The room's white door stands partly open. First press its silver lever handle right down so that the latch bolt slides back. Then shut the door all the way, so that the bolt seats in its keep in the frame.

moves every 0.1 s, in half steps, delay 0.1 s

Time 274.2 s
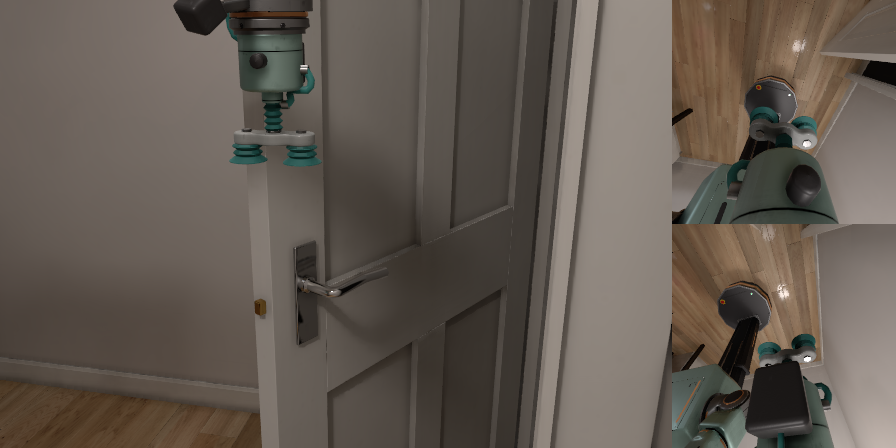C518 R487527379500600500598500479040e416460370 L381543430501600500598499478040e316464397

hold
Re498492486
Re498478462
Re499472446
Re501472443
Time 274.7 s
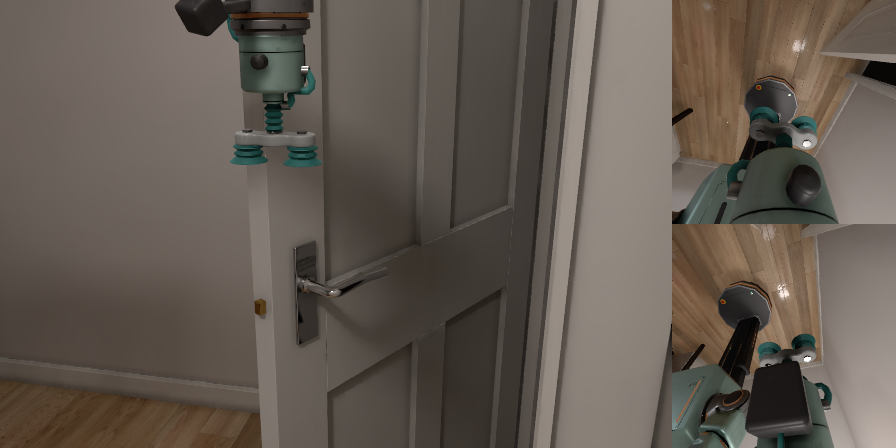C518 R487527379500600500598500479040e416456363 L381543431501600500598499478040e316464398

Re502474444
Re504478444
R496502505e503486457 L496500500
R491504514502500496500e495494482 L487500500
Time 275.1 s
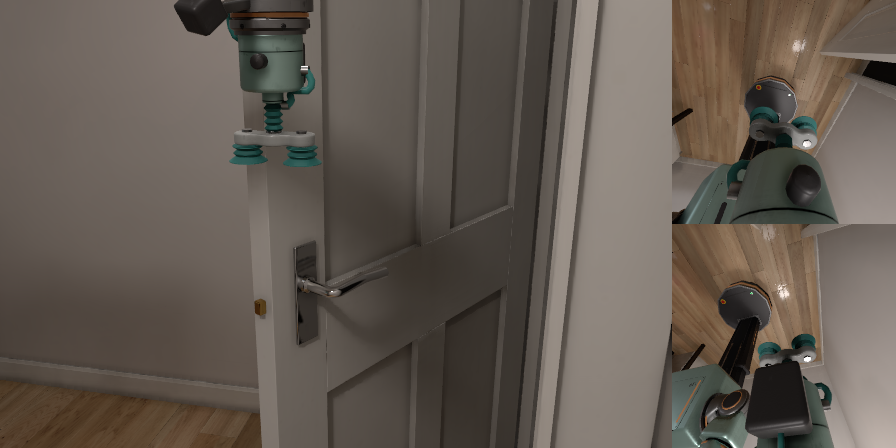C518 R487527379500600500598500479040e417451351 L381543430501600500598499478040e316464397

R483508527503502495500 L474500503
R472516544504504491500 L458500504
R463524560503506488500 L443500504
R454528573504508486500 L429498506
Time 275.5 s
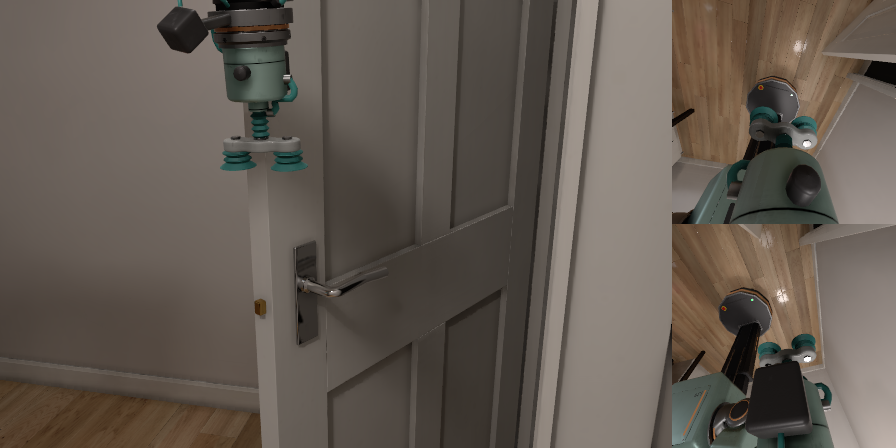C518 R482531388506600502597494476040e412452354 L373543431501600500598499478040e309462398

R446534581507510486500 L427498505
R444536584510510485500e454516527 L437500503
R446538585510508483500e456520528 L452500504
R446540585510508485500e466516521 L468500502
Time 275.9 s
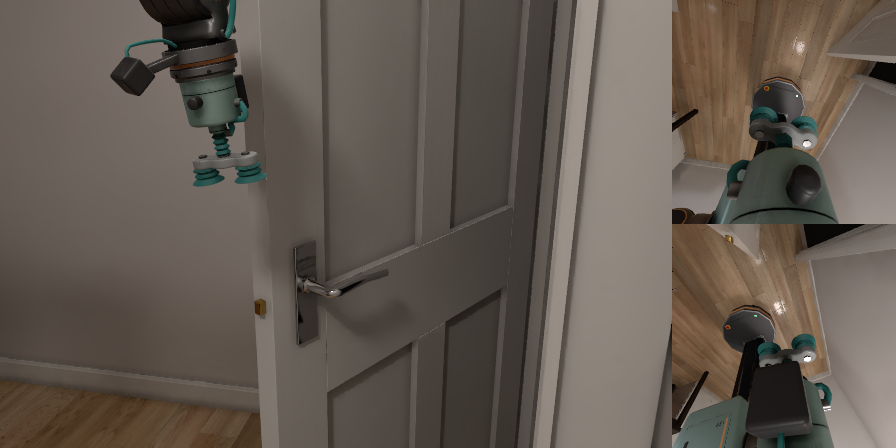C518 R470539407519598506594484469040e402456361 L359543432501600500598499478040e297460397

R446540585508508484500e482510514 L481500502
R449540584508508484500e496508514 L493498501
R451542585510510485500e503510521
R453544586510510485500e509516533
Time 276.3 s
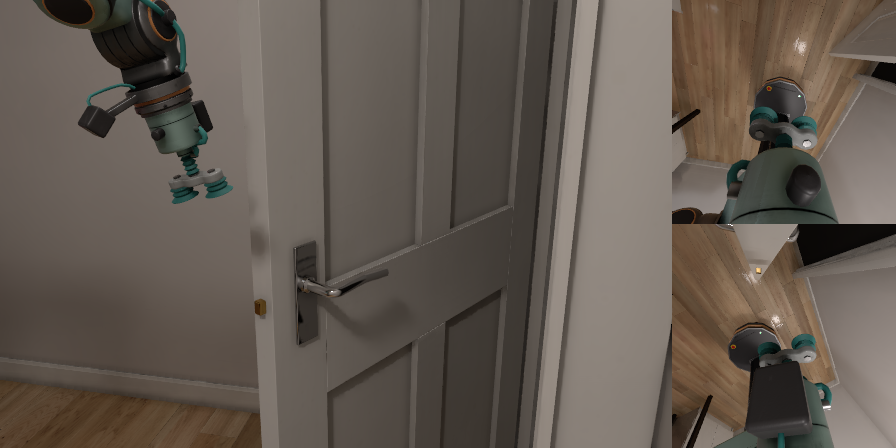C518 R459548425531595510589475462040e400459366 L356543432501600500598499478040e295460396

R455544589509508482500e514524544
R461544592509508482500e518532555
R471546593508508484500e520542565
R484548594510508485500e525554574
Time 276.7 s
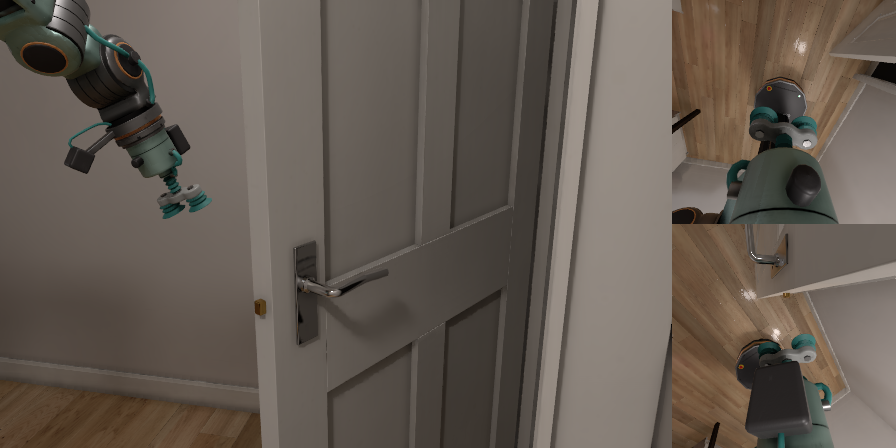C518 R450558445543589512583466455040e404466377 L356543432501600500598499478040e295460396

R498546597510510483500e527566579
R516544596509510482500e516578578
R533540593508510484500e517586577
R548536589509508482500e516590569
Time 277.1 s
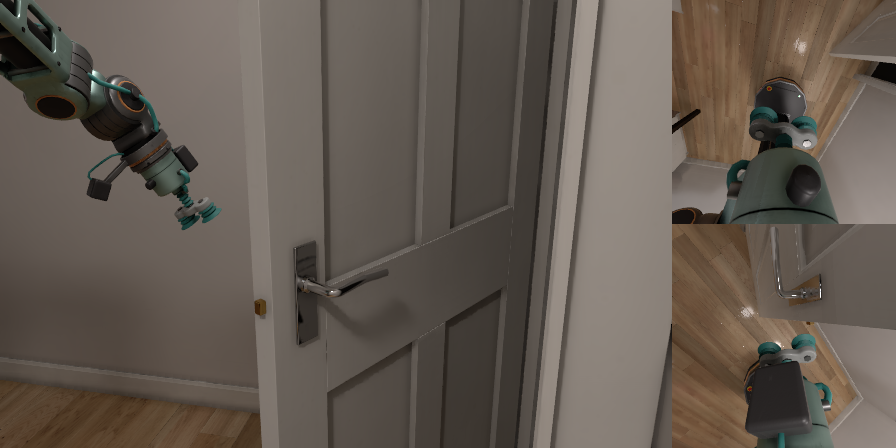C518 R453568466554583513574460447040e409482394 L356543432501600500598499478040e295460396

R554530577508508484500
R555522562507506486500
R547512546506504487500
R533506529504502491500 L499500497
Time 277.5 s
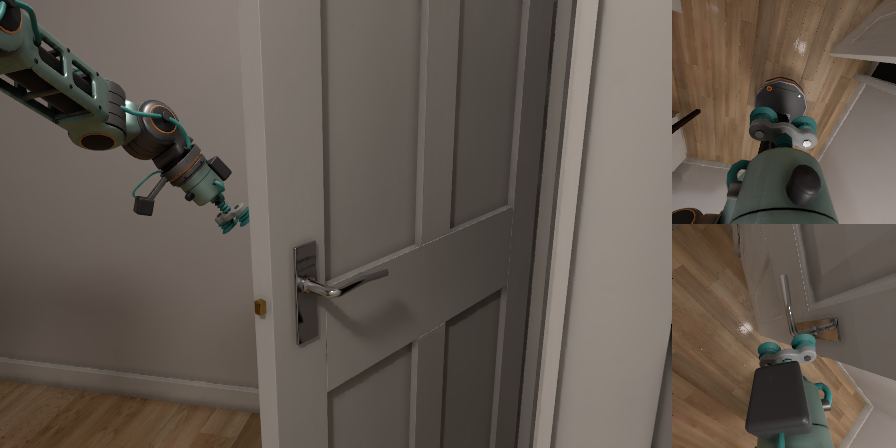C518 R463573480563577514567455441040e411499405 L356543432501600500598499478040e295460396

R521502517503502495500
R511500510
R506500505
R504502502501500498500
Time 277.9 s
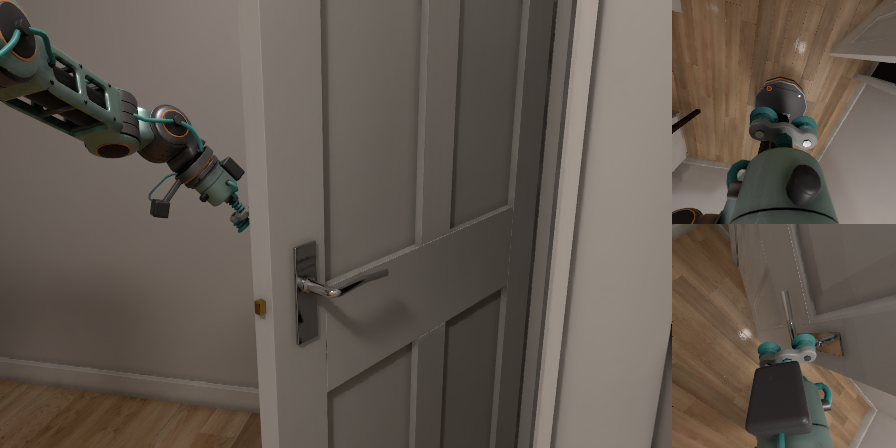C518 R466574483565575514566455440040e412503407 L356543432501600500598499478040e295460396

hold
hold
hold
R507500503
R516504508
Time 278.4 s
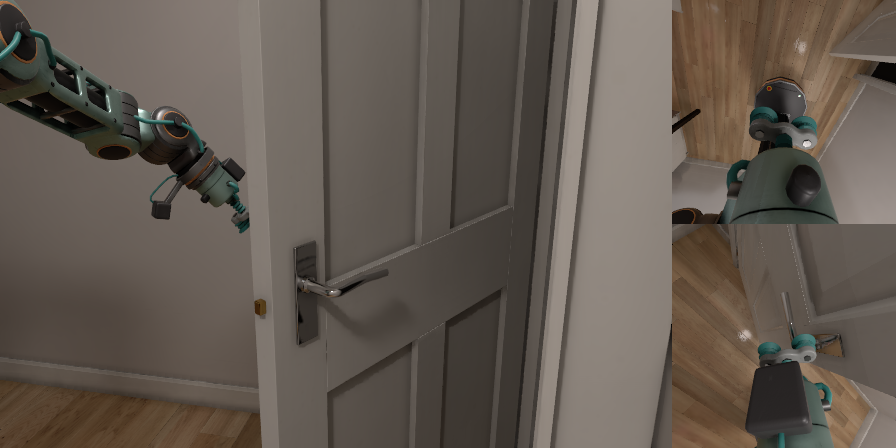C518 R467574483565575514565454440040e412504407 L356543432501600500598499478040e295460396

R527512513
R537518520
R542524522
R541528522
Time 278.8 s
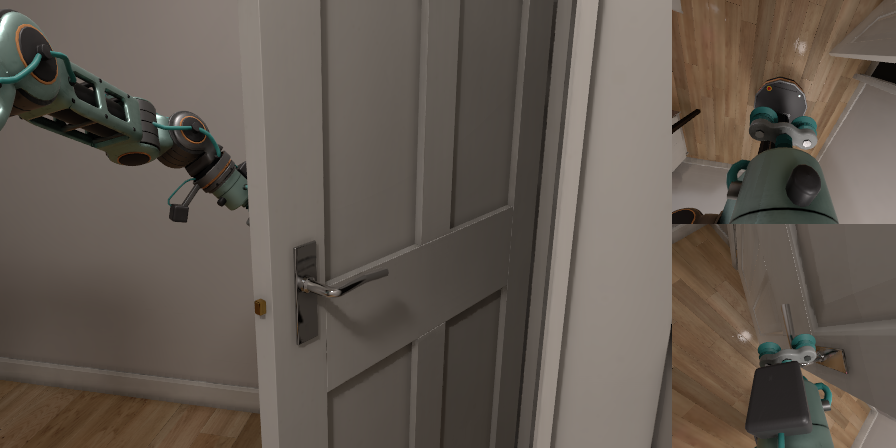C518 R474578487565575514565454440040e417512410 L356543432501600500598499478040e295460396

R535532519
R528534516
R519534511
R509536504
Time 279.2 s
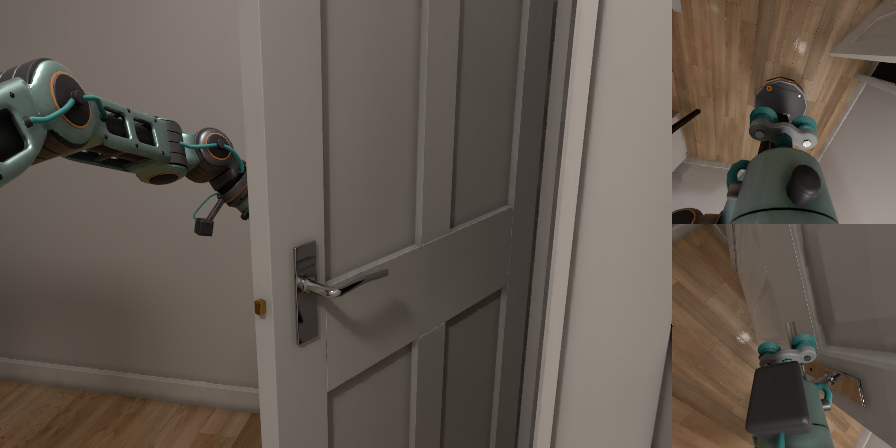C518 R480585491565575514566454440040e422524412 L356543432501600500598499478040e295460396

R504536502
R499536497
R496540494
R494540493
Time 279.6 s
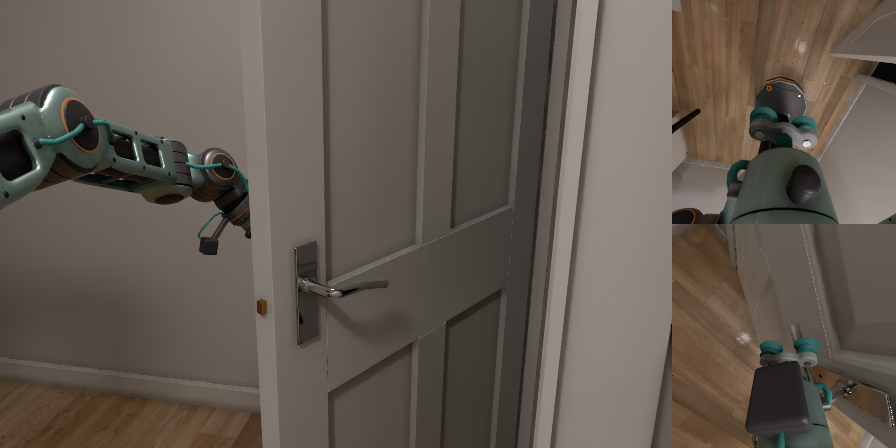C518 R480593491565575514565454440040e423529412 L356543432501600500598499479040e295460396

R489538490
R486536487
R486528487
R488520488
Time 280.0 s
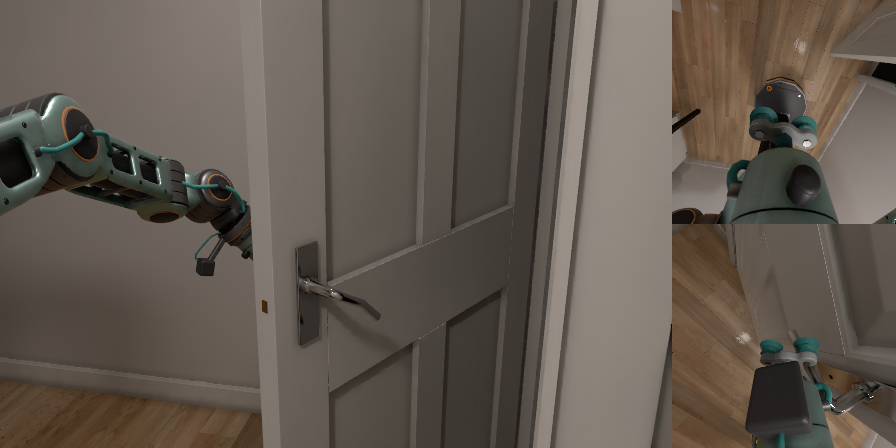C518 R478600488565575514566454440040e422530412 L356543432501600500598499478040e295460396

R493512492
hold
hold
hold
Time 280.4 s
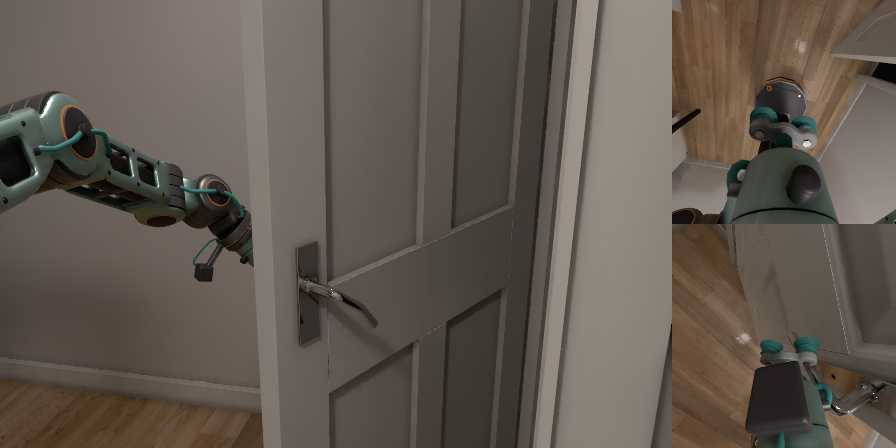C518 R478600488565574515566454440040e421529412 L356543432501600500598499478040e295460396

R498508490
R504508482502500501500
R513508473502496501500
R522506464499494502500
R530506455499492502500
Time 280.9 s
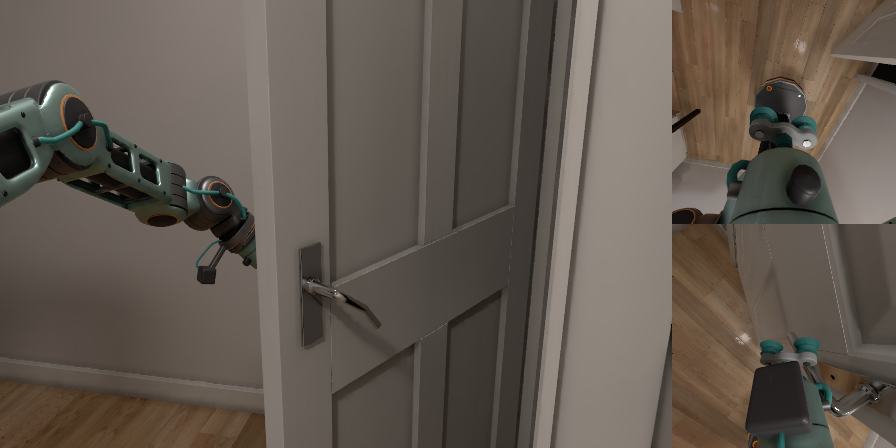C518 R481600485565574517568454442040e423523412 L356543432501600500598499479040e295460396

R540506448502492501500
R548506441502490501500
R558508434499486502500
R564508431499486502500
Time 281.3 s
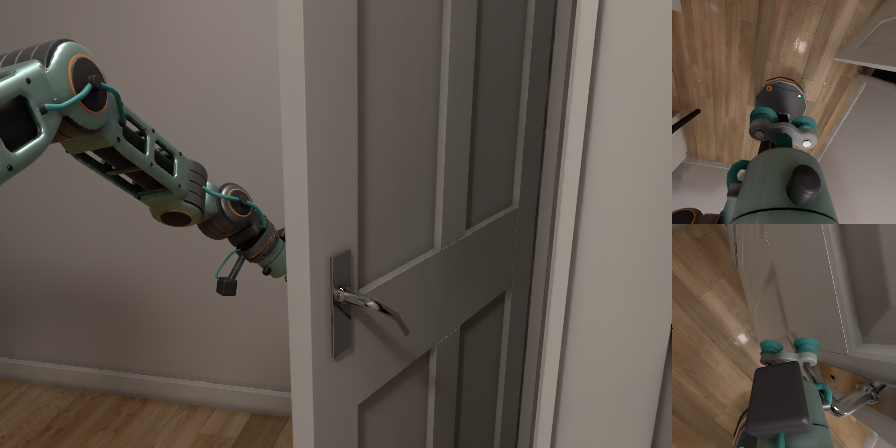C518 R491600475563574523572454448040e431512408 L356543432501600500598499478040e295460396

R569508429499486502500
R572508432499486502500
R574508433499486502500
R575508436499486502500
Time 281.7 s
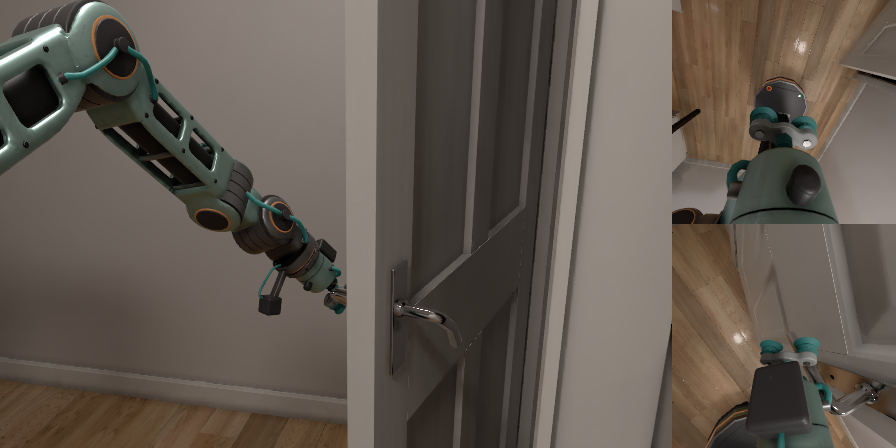C518 R507600463560574530578454458040e442505403 L356543432501600500598499478040e295460396

R576508439499486502500
R579508440501488503500
R581508441501488503500
R581510446499488502500
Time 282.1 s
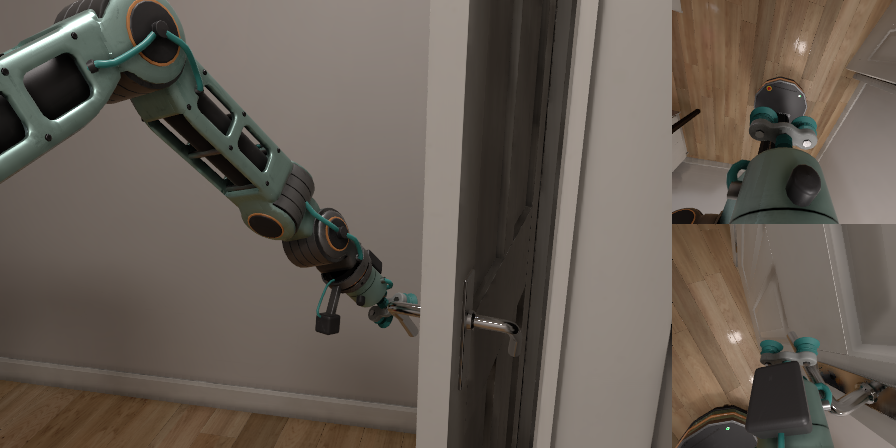C518 R522600454556574537582454467040e452504398 L356543432501600500598499479040e295460396

R577510450499488502500
R567510457501490503500
R556510460501492503500
R544510468501494503500
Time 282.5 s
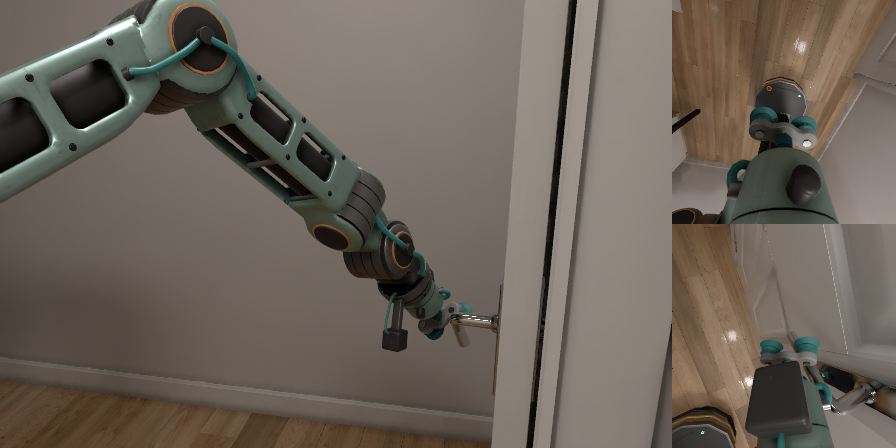C518 R538600446552574542586454477040e465506391 L356543432501600500598499478040e295460396

R535510472500498500500
R525510476499500502500
R517510479501500503500
R514510480
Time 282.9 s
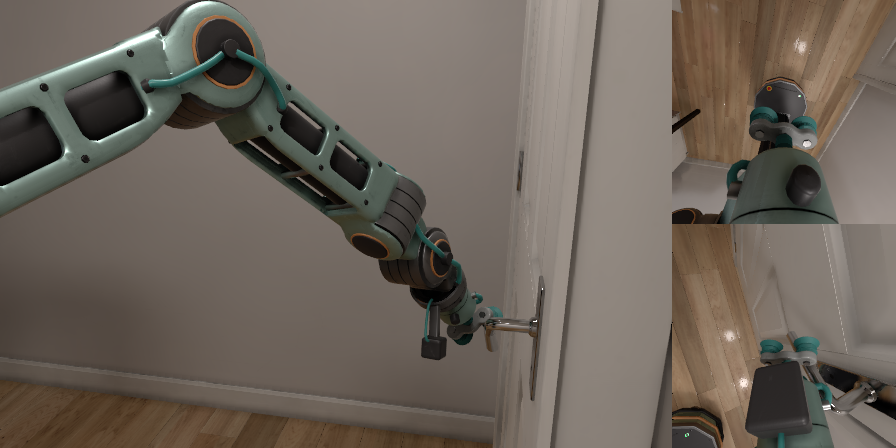C518 R546600443549574545587454481040e471508388 L356543432501600500598499478040e295460396

R511512481499502502500
R511512481499502502500
R512510479501502503500
hold
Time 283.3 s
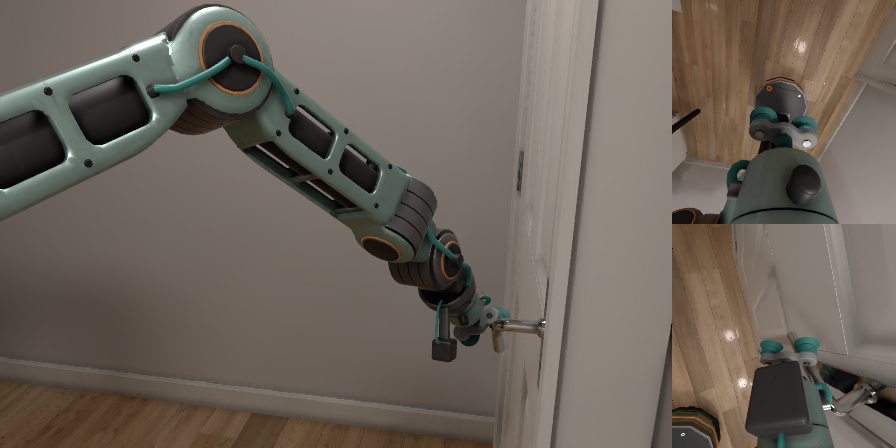C518 R548600442549574546587454483040e473510387 L356543432501600500598499479040e295460396

R511510481 L504498495
R512510479
hold
R509510480
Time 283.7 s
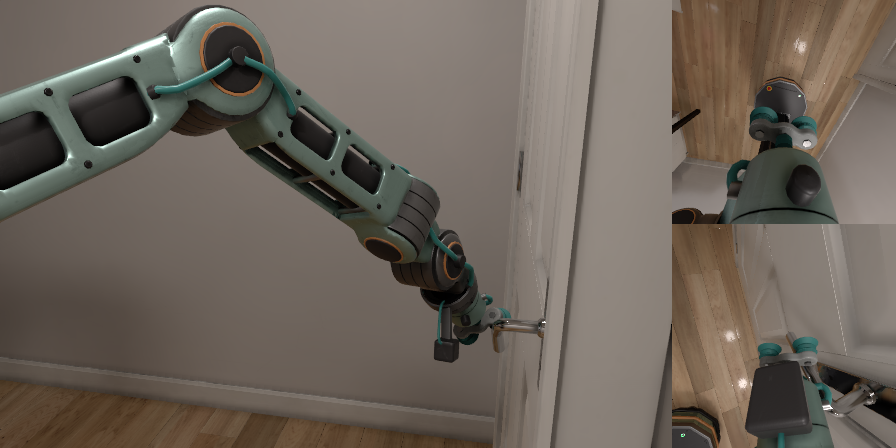C518 R549600442549574547587454483040e473510386 L356543432501600500598499478040e295460396

R507506486
R508496493
R507482503
R506468510
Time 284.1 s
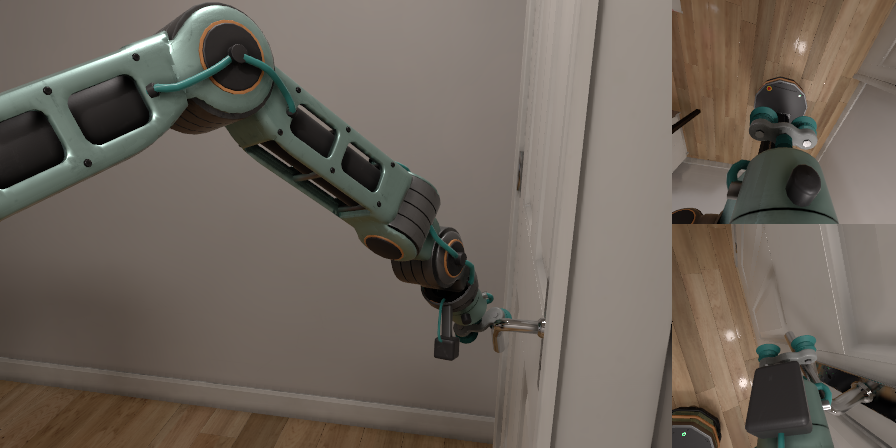C518 R549598442549575546587454482040e473508386 L356543432501600500598499478040e295460396

R501462512
R497462512
R496468509
R498474504
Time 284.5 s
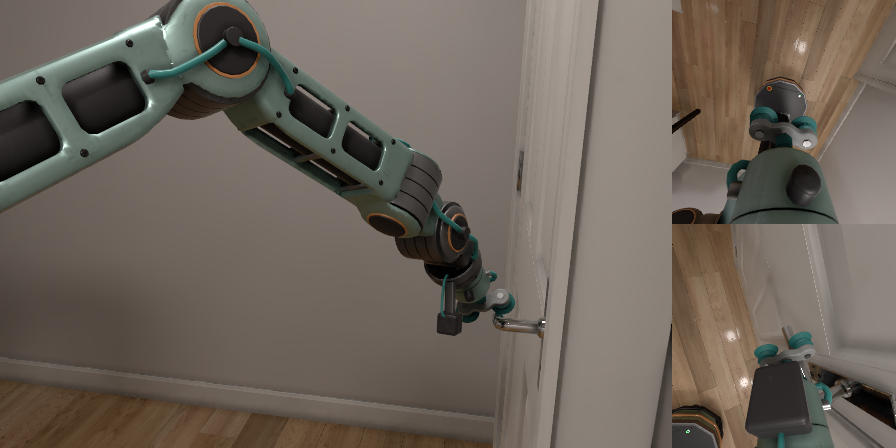C518 R549591444548575546587455482040e471504386 L356543432501600500598499479040e295460396

R501472498
R495466497
R481458498
R465450499 L500500500
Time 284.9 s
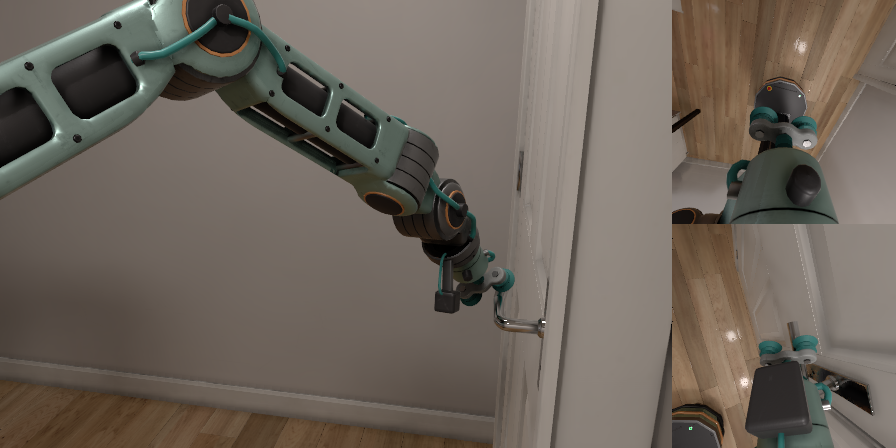C518 R549585444548575546587455482040e470500385 L356543432501600500598499479040e295460396

R442448501
R424452502
R415462502
R415472502
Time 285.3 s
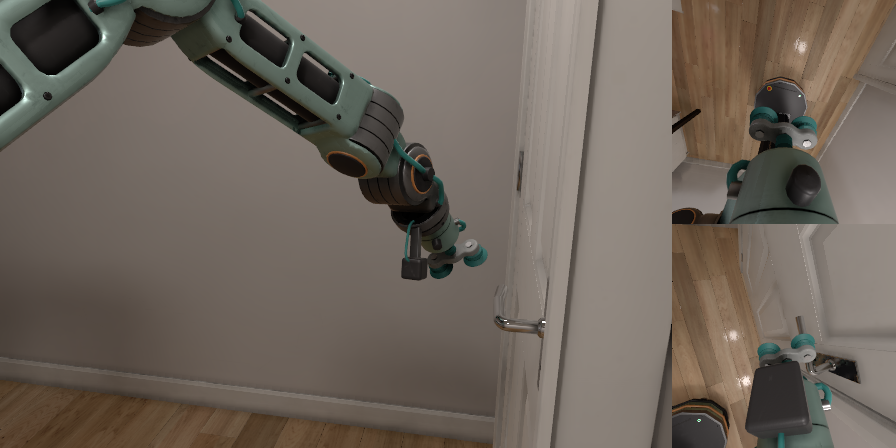C518 R535573444549574546587454481040e457485384 L356543432501600500598499479040e295460396

R428482501
R442488501
R457492502
R473496501
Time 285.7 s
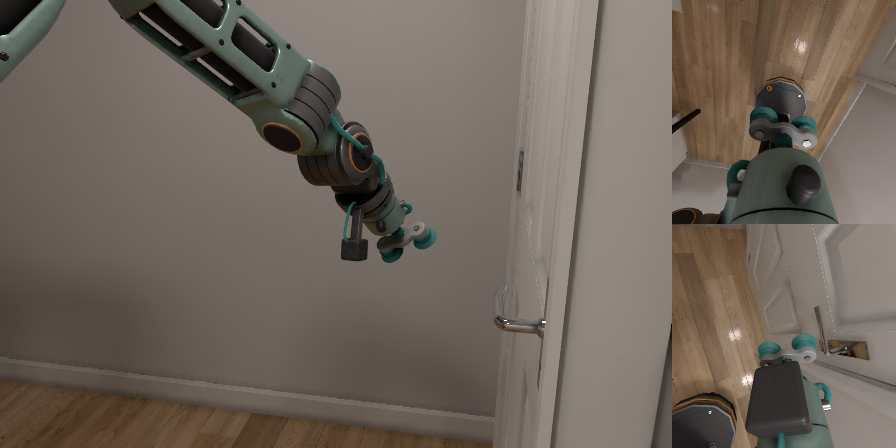C518 R520569445549574546587454481040e447478384 L356543432501600500598499478040e295460396

R488498501
R497500501
hold
hold
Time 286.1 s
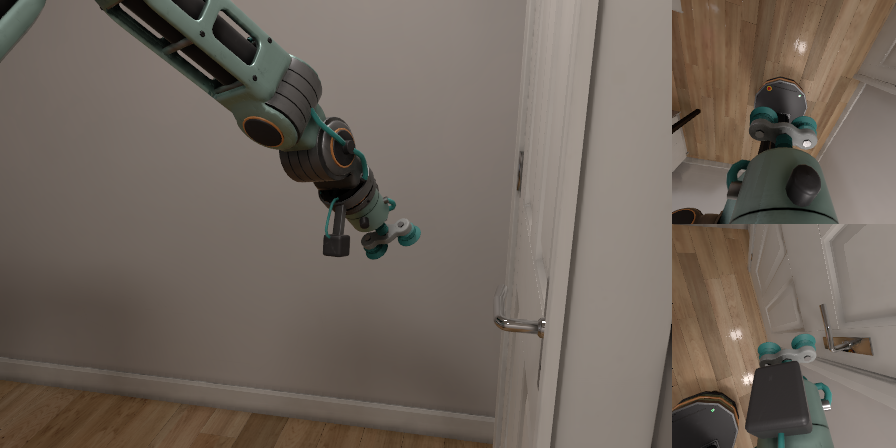C518 R518569445549574546587454481040e446478384 L356543432501600500598499478040e295460396

hold
hold
hold
hold
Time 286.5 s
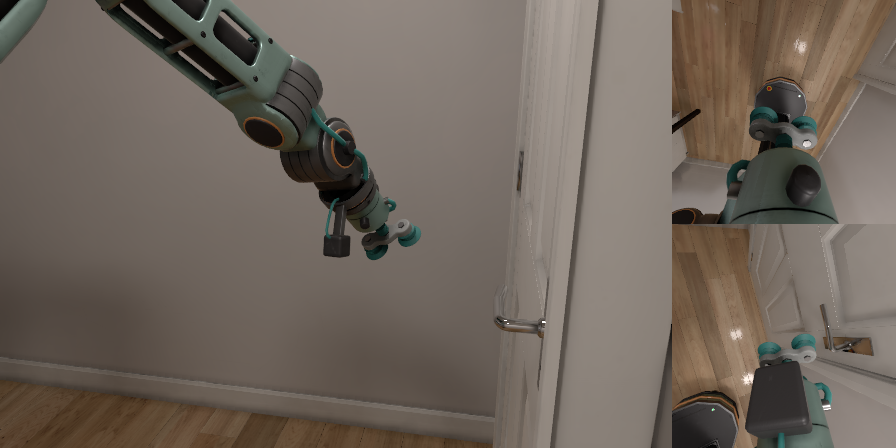C518 R518569445549575546587455481040e446478384 L356543432501600500598499478040e295460396

hold
hold
hold
hold
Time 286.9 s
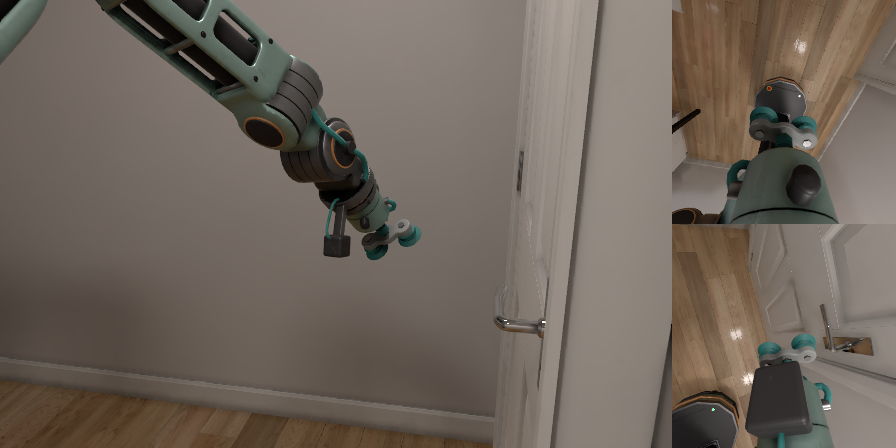C518 R518569445549575546587455481040e446478384 L356543432501600500598499478040e295460396

done
